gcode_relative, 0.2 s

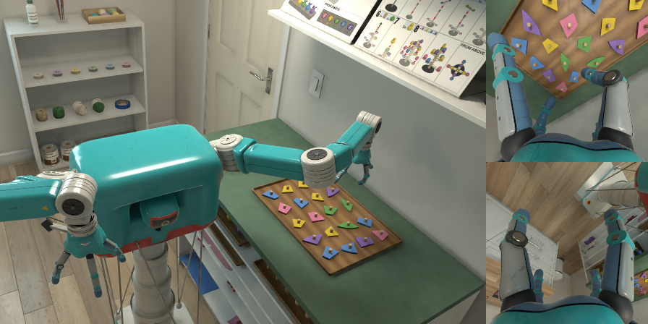R 341 -245 322, 0 0 -100, 0 100 0, 126, tips 0 -73 123, 72 0 123, 0 72 123, -72 0 123. L 220 673 236, -1 1 -100, -100 -9 1, 60, tips 0 36 123, 93 0 111, 0 -37 123, -93 0 111. Base. Camera 1044 -319 1094, -69 44 -57, 49 87 9

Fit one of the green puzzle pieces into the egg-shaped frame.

T2 G91 G1 X7.2 Y6.1 Z-1.8 A0.0 B0.1 C-10.2 S40.0
T2 M100 (thumb) 0.0 -7.3 0.1
T2 M100 (middle) 0.0 7.0 0.1
